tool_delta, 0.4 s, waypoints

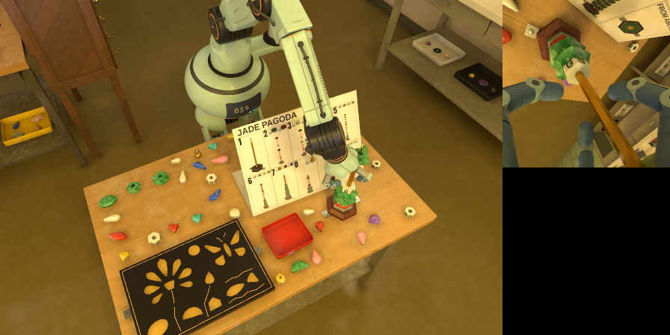R 266 842 612, 41 89 20, 79 -46 41, 53, tips 0 -35 136, 30 17 136, -29 17 136. Base. Camera 1029, -1 79 61, 100 2 0

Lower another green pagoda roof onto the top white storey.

R501476548500500500501t500500500i501500500m500500500
